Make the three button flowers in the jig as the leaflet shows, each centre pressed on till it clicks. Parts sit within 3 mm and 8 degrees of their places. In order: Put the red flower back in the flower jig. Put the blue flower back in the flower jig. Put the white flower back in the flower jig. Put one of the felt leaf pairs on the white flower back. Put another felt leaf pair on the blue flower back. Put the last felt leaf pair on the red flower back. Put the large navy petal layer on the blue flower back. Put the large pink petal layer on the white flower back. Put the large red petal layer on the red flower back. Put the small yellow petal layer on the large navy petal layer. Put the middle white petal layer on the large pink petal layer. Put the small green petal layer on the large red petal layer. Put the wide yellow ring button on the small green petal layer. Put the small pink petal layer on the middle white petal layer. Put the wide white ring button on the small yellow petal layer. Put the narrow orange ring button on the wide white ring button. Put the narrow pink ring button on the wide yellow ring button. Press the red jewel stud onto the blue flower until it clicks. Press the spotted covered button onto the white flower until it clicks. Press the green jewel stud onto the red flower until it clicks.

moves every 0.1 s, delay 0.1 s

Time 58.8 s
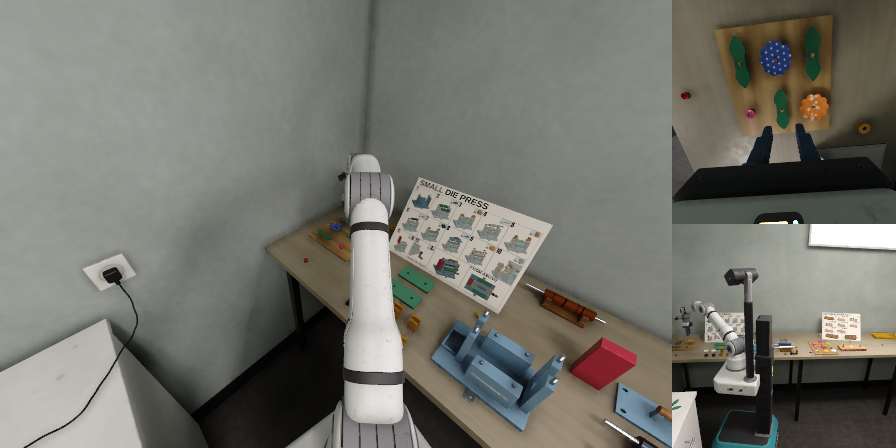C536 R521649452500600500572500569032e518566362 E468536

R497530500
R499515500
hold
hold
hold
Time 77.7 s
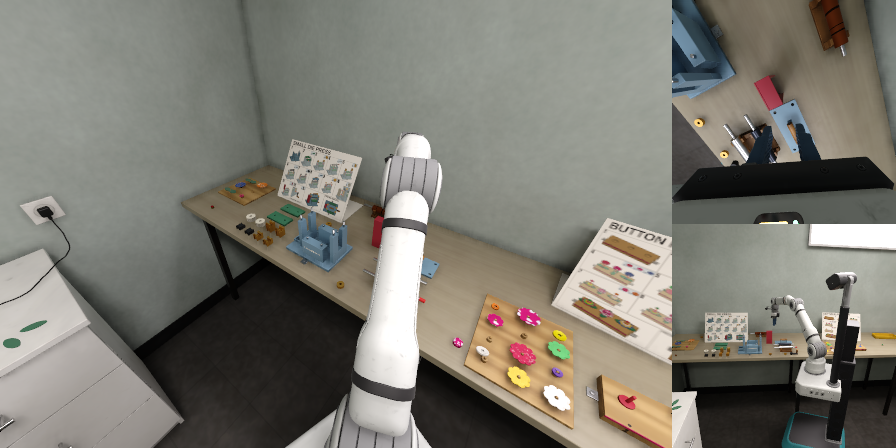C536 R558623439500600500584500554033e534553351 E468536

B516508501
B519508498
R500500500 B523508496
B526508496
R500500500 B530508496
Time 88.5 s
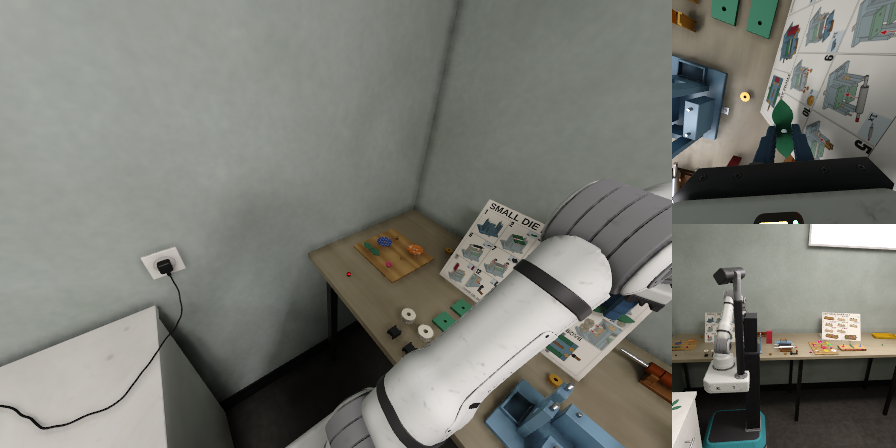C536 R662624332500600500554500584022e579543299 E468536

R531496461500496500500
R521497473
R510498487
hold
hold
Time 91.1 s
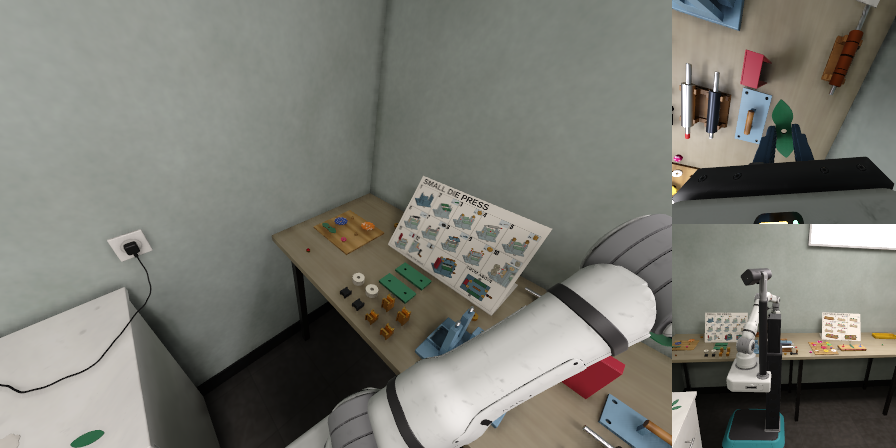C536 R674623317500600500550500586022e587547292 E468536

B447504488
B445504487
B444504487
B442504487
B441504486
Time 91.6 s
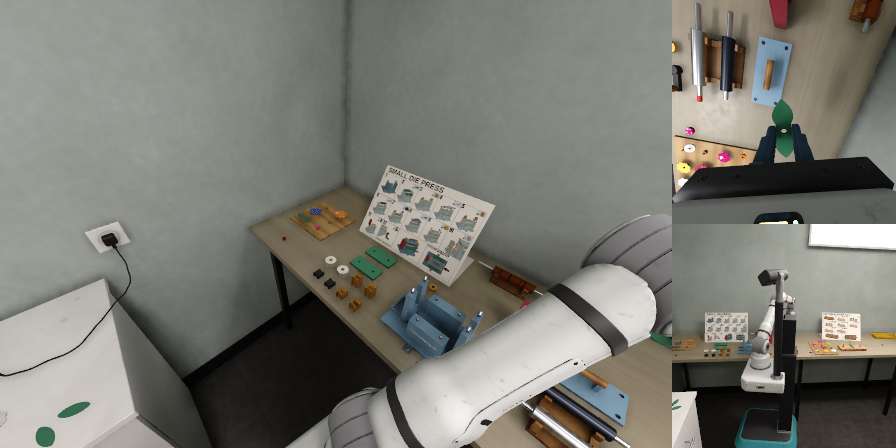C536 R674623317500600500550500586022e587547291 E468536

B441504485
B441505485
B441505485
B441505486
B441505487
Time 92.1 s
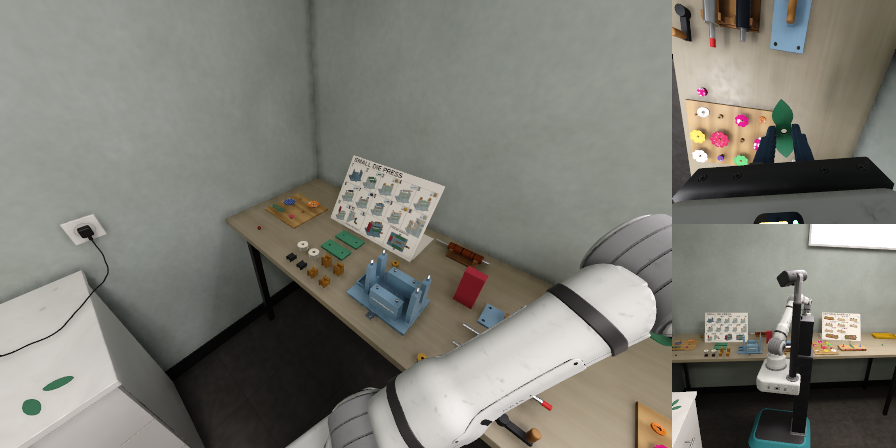C536 R674623317500600500551500586022e587547292 E468536

B441506488
B442506488
B443506489
B444506491
B445506493
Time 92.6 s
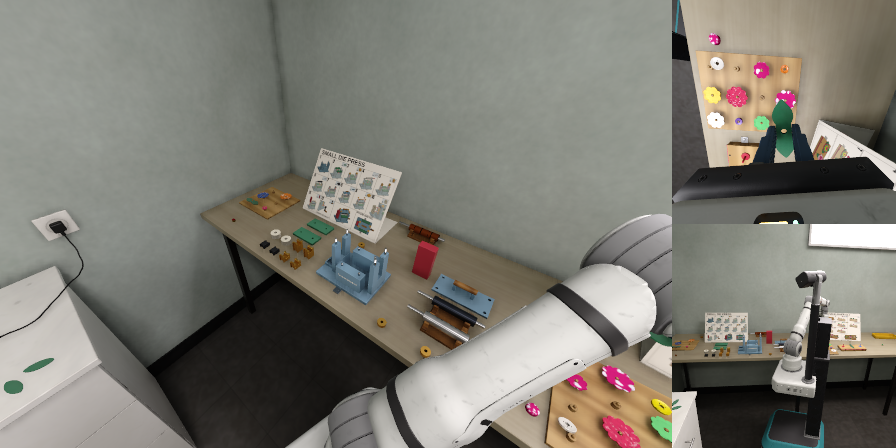C536 R674623317500600500550500586022e587547292 E468536

B446506494
B447506494
B449506495
B451506495
B454507497
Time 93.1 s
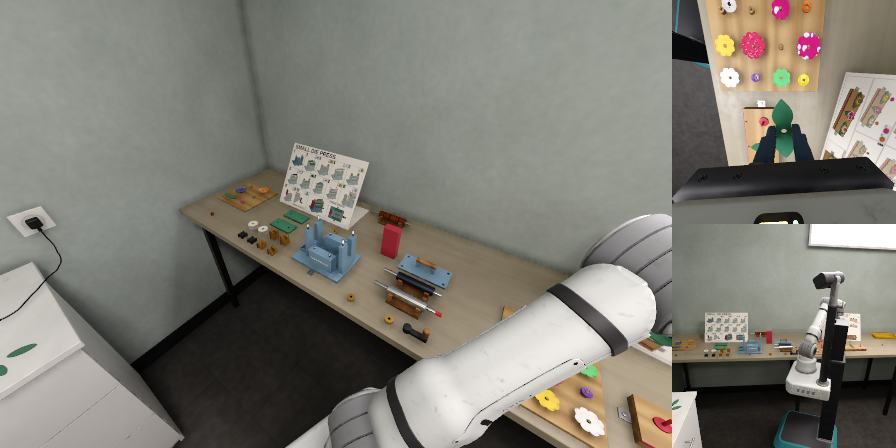C536 R674623317500600500550500586022e586547292 E468536

B456507499
B459507500
B462507501
B464507503
B467507504
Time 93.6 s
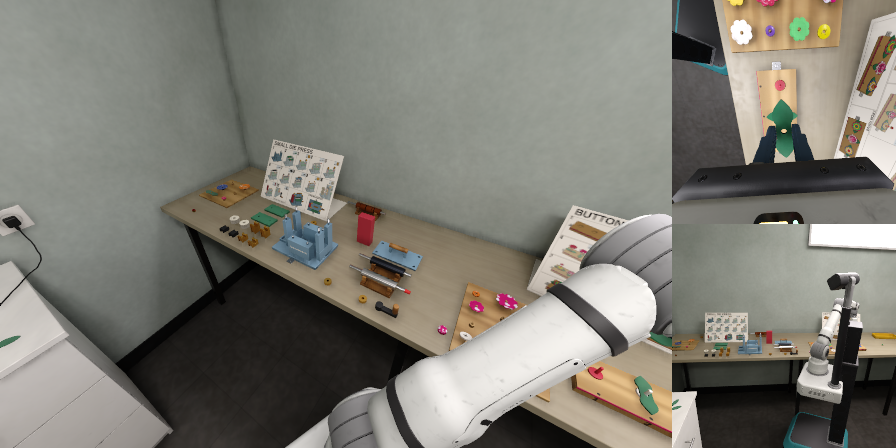C536 R674623317500600500550500586022e586547293 E468536

B470507505
B473507506
B476508509
B480508509
B484508509
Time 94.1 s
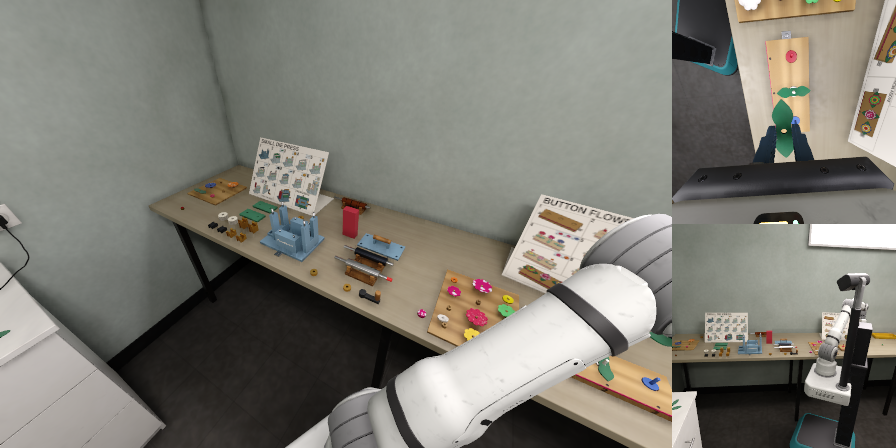C536 R673623317500600500550500586022e585547294 E468536

B487508508
B490508507
hold
hold
hold
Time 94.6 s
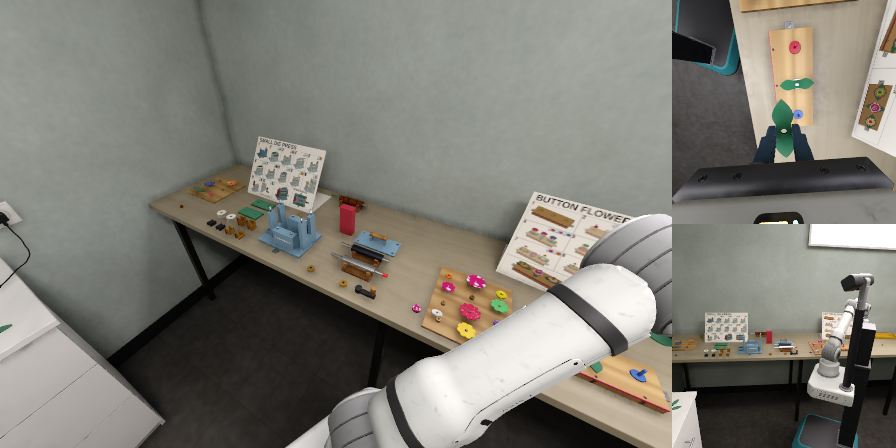C536 R673623317500600500550500586022e585547295 E468536

hold
hold
B500500500 E499500
E485501
E457502
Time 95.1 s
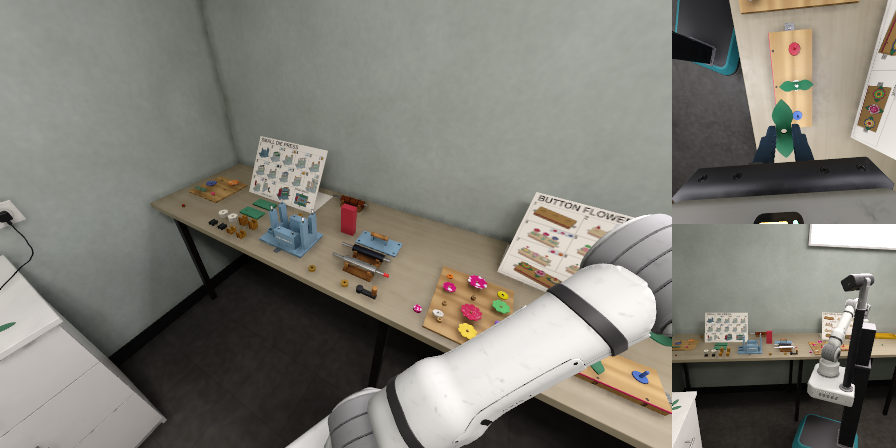C536 R673623317500600500550500586022e585547295 E467536

R501500499 E422504
E389506
E369508
E364508
E376507
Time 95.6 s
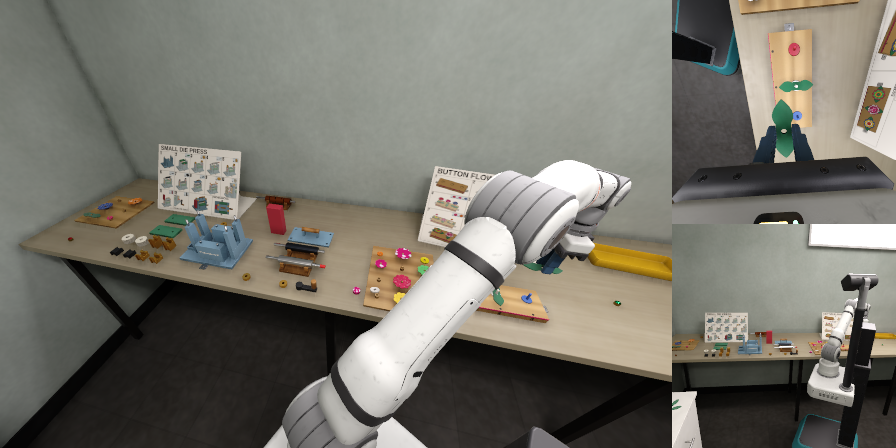C538 R617622383500600500507500600022e547547324 E441538

E403505
E440503
hold
hold
hold
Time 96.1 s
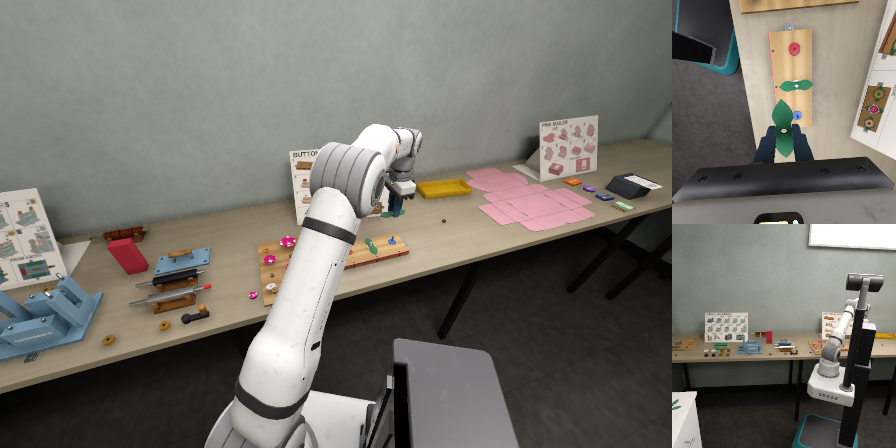C539 R546622416500600500467500594022e505546334 E418539

hold
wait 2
R503511505
R506524510
R510541517
R512549521
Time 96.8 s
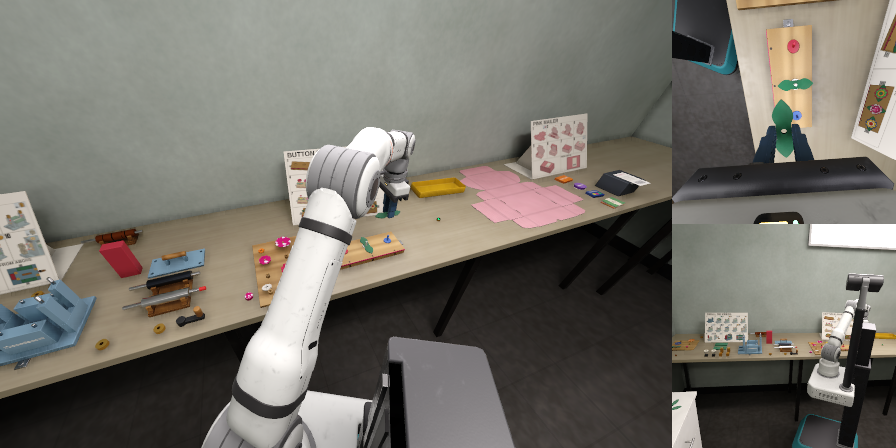C539 R546628419500600500466500594022e507552338 E418539

R512554521
R511552519
R507542513
R504531507
R501516502
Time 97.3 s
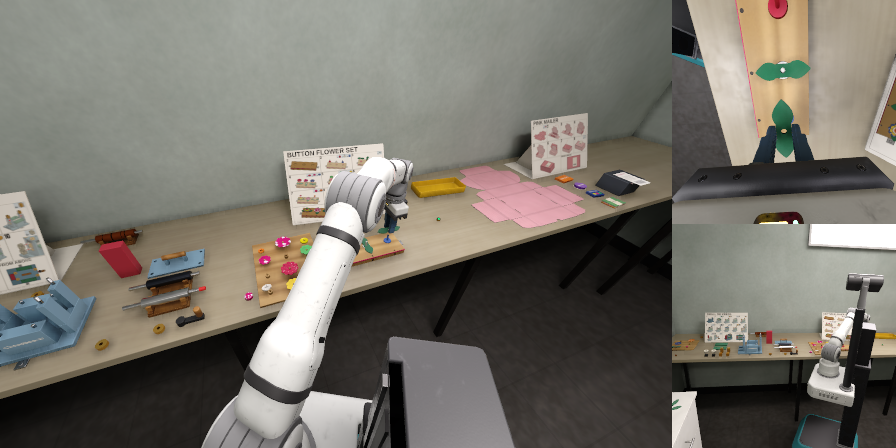C539 R551652427500600500466500594022e512568348 E418539

hold
hold
hold
hold
R500501500
R500503501
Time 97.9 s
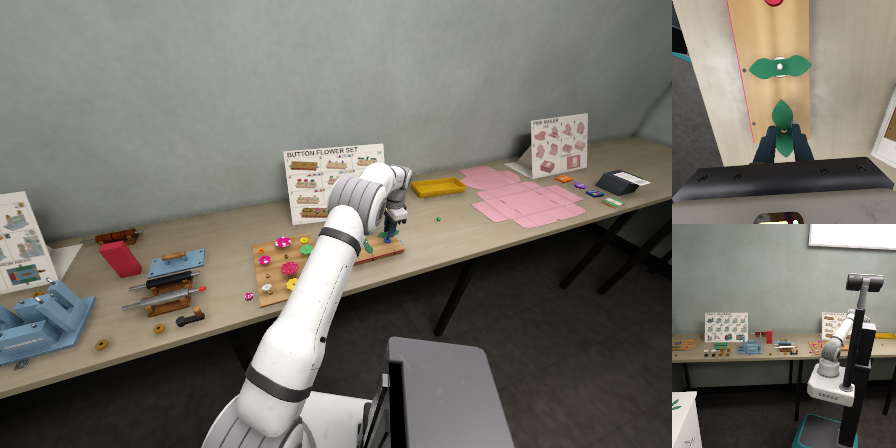C539 R551655428500600500466500594022e512568348 E418539

R500505501
R500505501
R500505500
R500506500
R500506499
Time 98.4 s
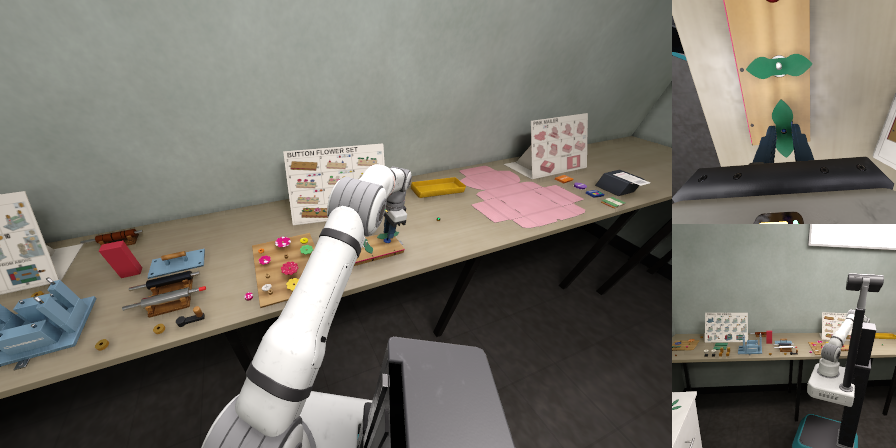C539 R551657428500600500466500594022e513569349 E418539

R500506500
R500506500
R500506500
R500506500
R500506500
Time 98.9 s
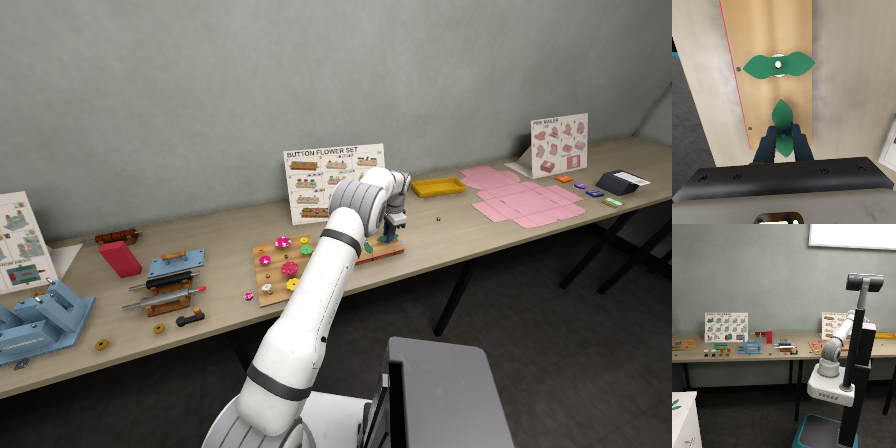C539 R551661428500600500466500594022e513571350 E418539

R500506500
R500505500
hold
R500501500500500500510
R500500500500500500508
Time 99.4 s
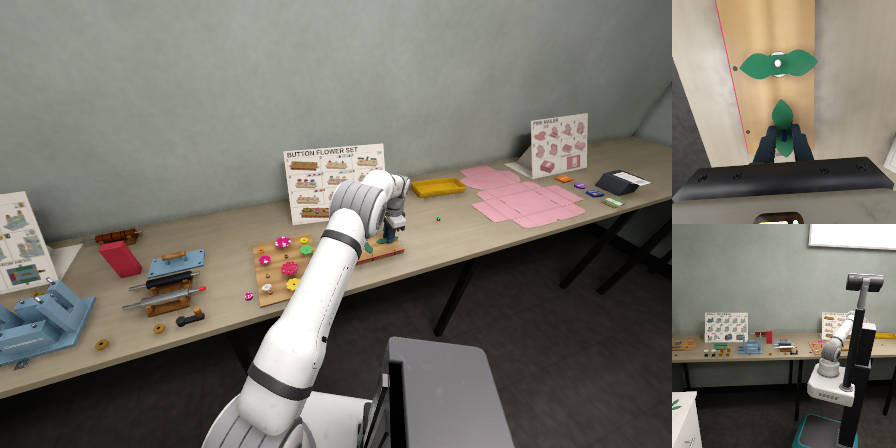C539 R551663428500600500466500594022e513572350 E418539

hold
hold
hold
hold
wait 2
R499487500
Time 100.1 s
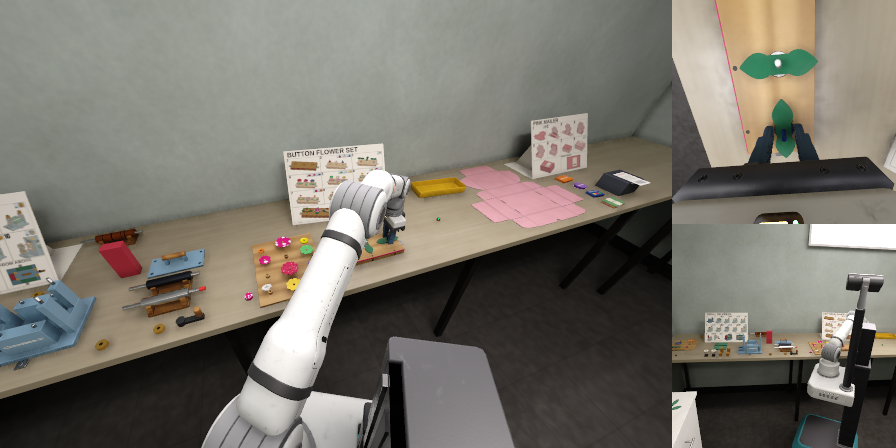C539 R551663428500600500466500594030e513572350 E418539

R497474499500501500503
R486464497500502500500
R472467494500503500500
R453474492500503500500
R439483489500504500500
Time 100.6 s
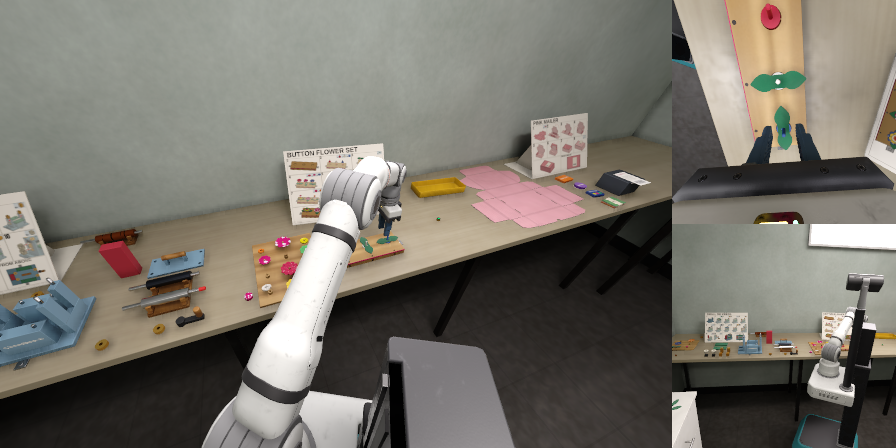C539 R541649426500600500470500595033e506560345 E418539

R432488488499504500500
R432489487499504500500
R433488487500504500500
R432488487500504501500
R432488487500504501500
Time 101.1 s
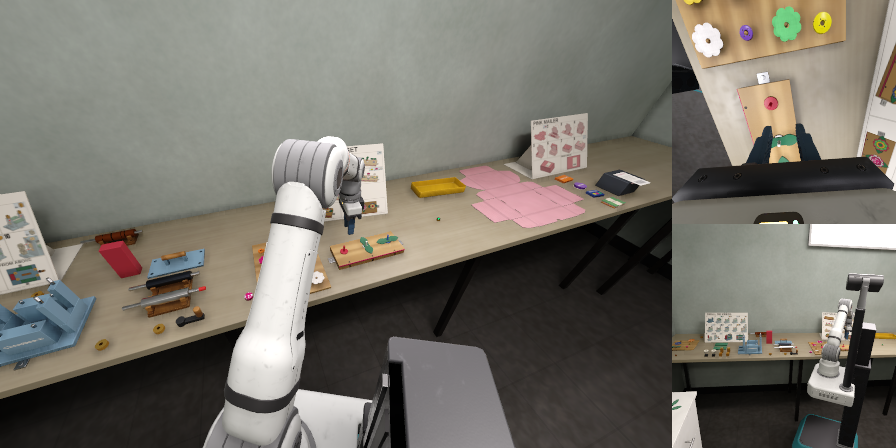C539 R507643420501600501477500597033e489544337 E418539

R432489487499504501500
R432489487499504500500
R432489488500504500500
R432489488500504500500
R432488487500504501500
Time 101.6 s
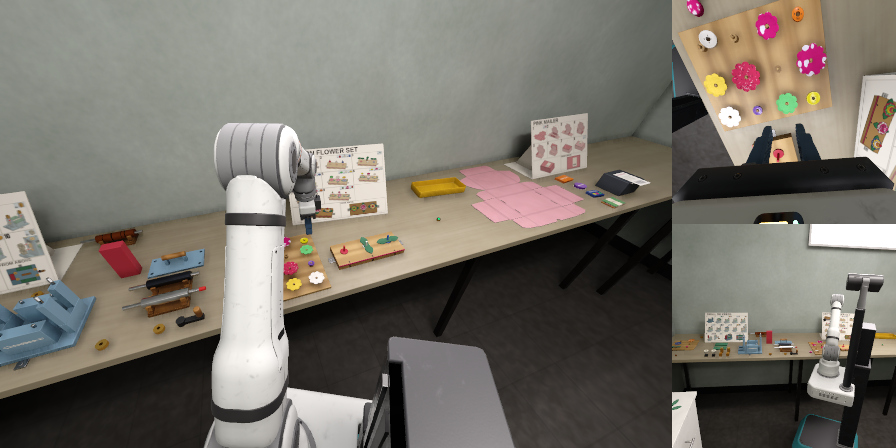C539 R472638413501600500484500599033e473537330 E418539

R432488487500504501500
R433489487499505501500
R433489488499505500500
R432489488500504500500
R432489487500504500500
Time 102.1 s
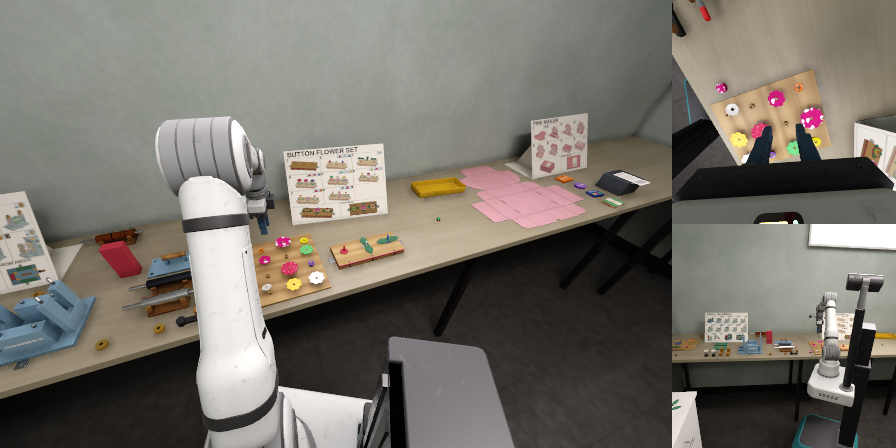C539 R438632406501600500492500600033e459535325 E418539

R432489487500504501500
R432489489500504501500
R432489488500504501500
R432489487500504500500
R433489487500504500500
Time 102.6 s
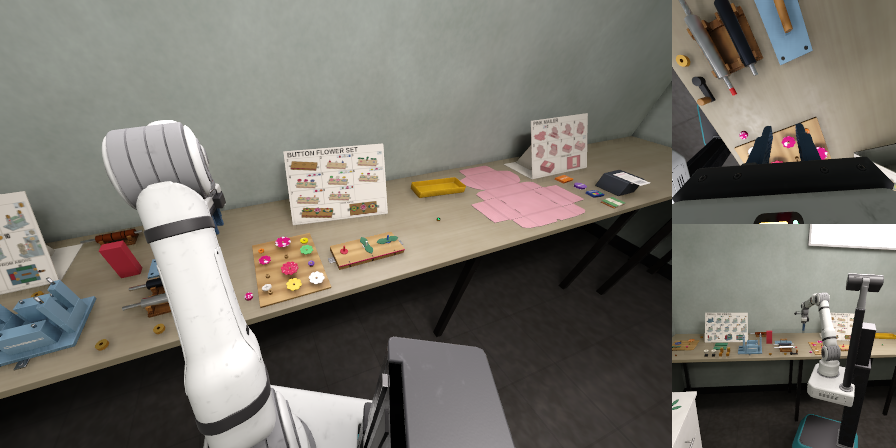C539 R403626400500600501499500600033e445537323 E418539

R433489488500504501500
R432489488500504501500
R432489487499504501500
R432490487499504500500
R434490488500504500500
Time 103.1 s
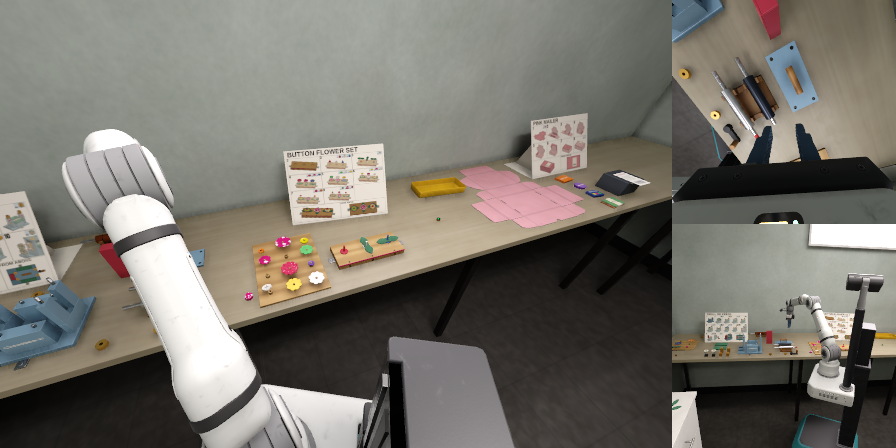C539 R369620393500600500506500600033e428546324 E418539

R438490489500504500500
R452492491500503501500
R468495494500502501500
R485497497
hold
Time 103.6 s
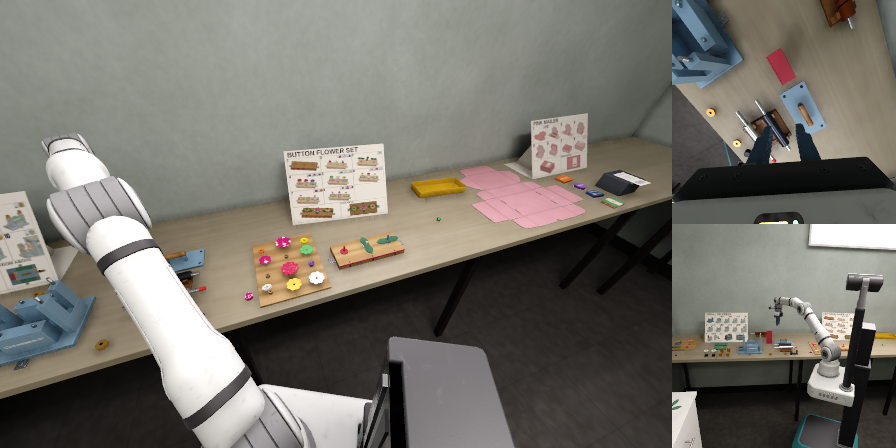C539 R348617389500600500511500599033e415558325 E418539

hold
hold
hold
hold
R499500499
B507500505
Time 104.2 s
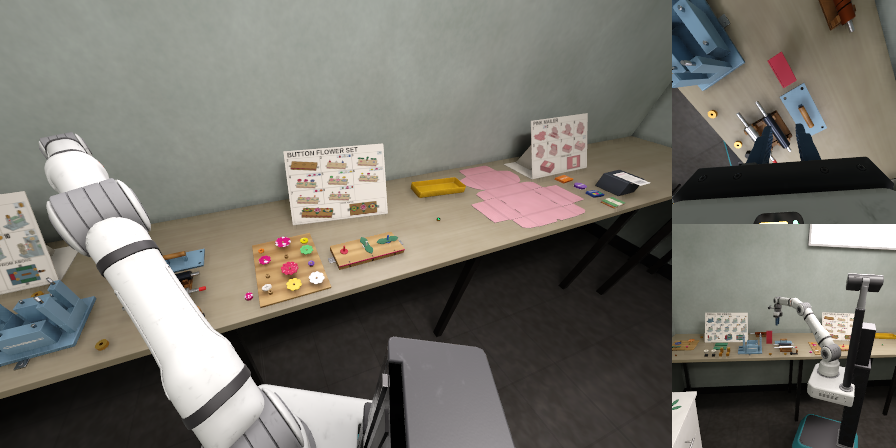C539 R347617389500600500511500599033e415558325 E418539

B517500515
B528501527
R498501499 B535501540
B537502545
B533502544
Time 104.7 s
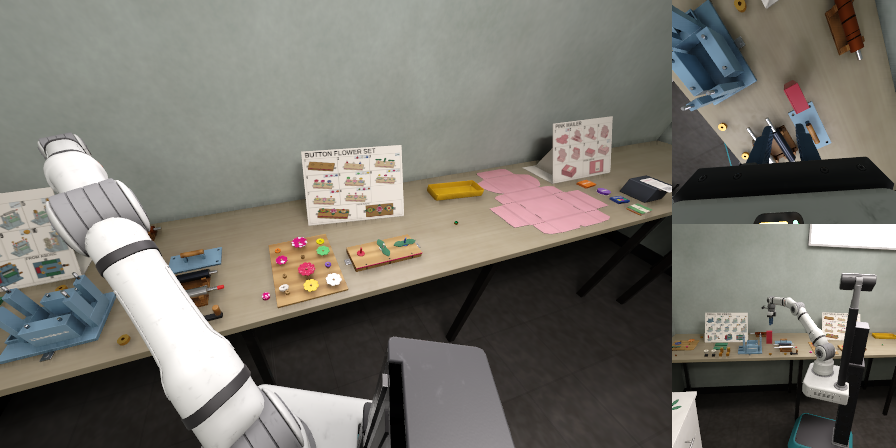C539 R347617389500600500511500599033e415558325 E418539

R500500500 B525503536
B514505520
R502499501 B506506507
R504499502 B505507501
B509507502
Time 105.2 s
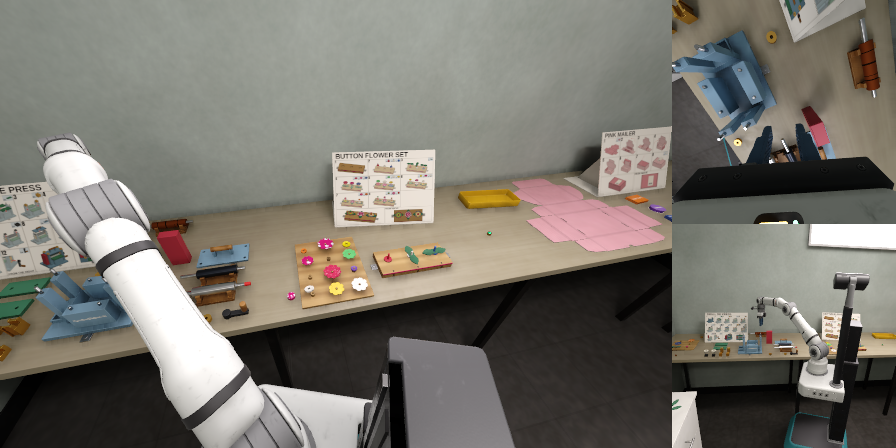C539 R347617389500600500511500599033e414558325 E418539

R498501499 B513507502
B516507500
B519507498
B523507496
B526507496
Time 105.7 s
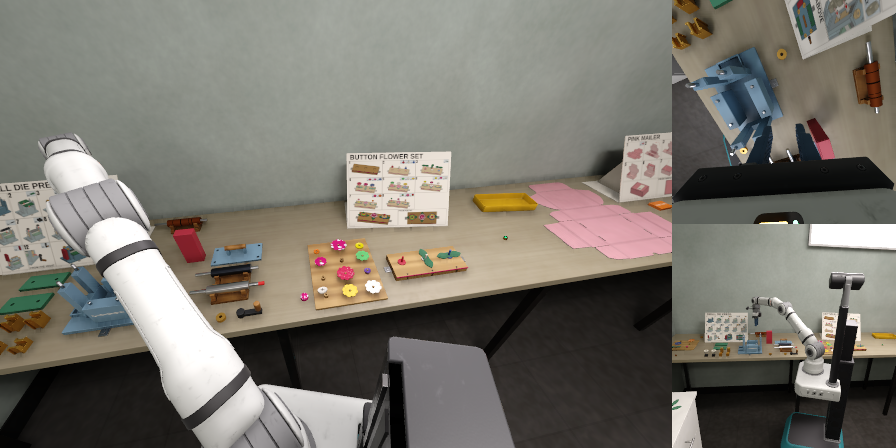C539 R347617389500600500511500599033e415558325 E418539

B529507496
B532507496
B536507496
B539507496
B541506497
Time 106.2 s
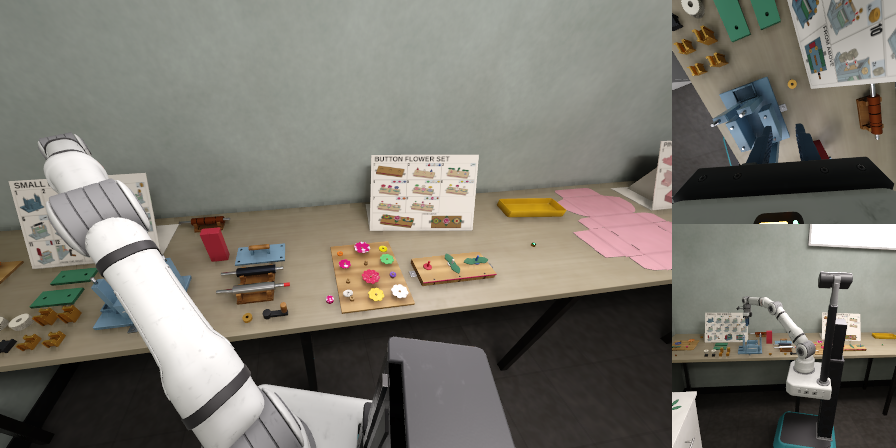C539 R347617389500600500511500599033e415558325 E418539

B544506499
B547506499
B549506500
B550506501
B552506501
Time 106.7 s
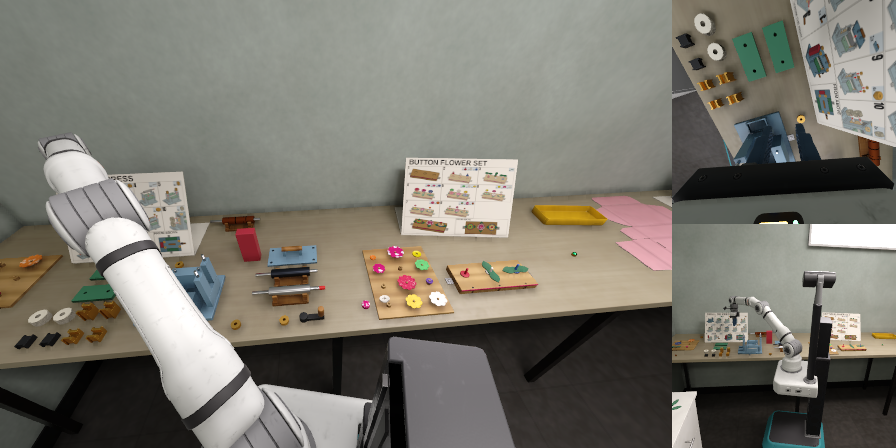C539 R347617389500600500511500599033e415558325 E418539

B553506502
B554506503
B555506503
B556506502
B556506502
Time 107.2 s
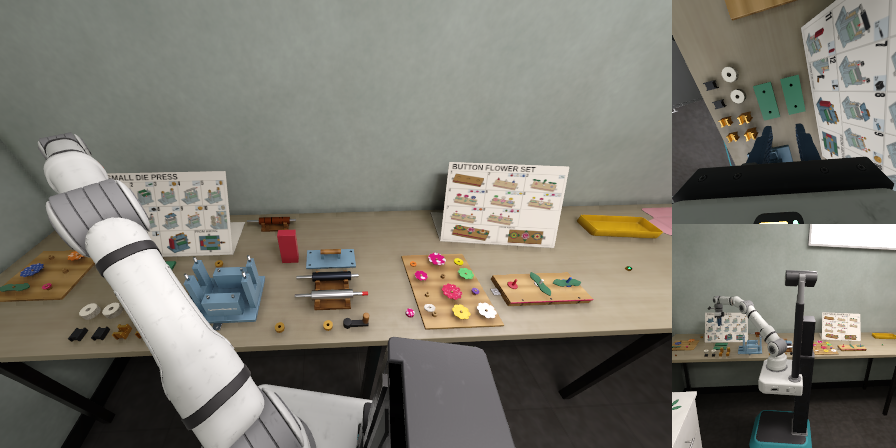C539 R347617389500600500511500599033e415558325 E418539

B555506503
B555506502
B554506502
B553506502
B552506501
